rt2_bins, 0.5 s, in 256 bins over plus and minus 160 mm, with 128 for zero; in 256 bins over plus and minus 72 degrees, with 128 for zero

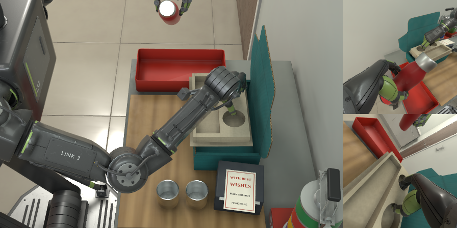R 594 30 140, 34 0 -94, -1 100 0, 44, tips 15 16 124, 23 75 126, 6 75 125, -10 42 56, -22 41 51. L 415 322 232, -10 -47 -87, -99 12 5, 52, tips 15 -14 124, 24 -80 126, 6 -80 125, -10 -42 56, -22 -42 51. Camera 440 -790 1086, -1 63 -77, 100 2 0

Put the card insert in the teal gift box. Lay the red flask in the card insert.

0 140 128 108 129 131 128 178 128 128 128 128 128 128 128 128 128 128 128 128 128 128 128 151 117 122 183 123 122 157 128 128 128 128 128 128 128 128 128 128 128 128 128 128 128
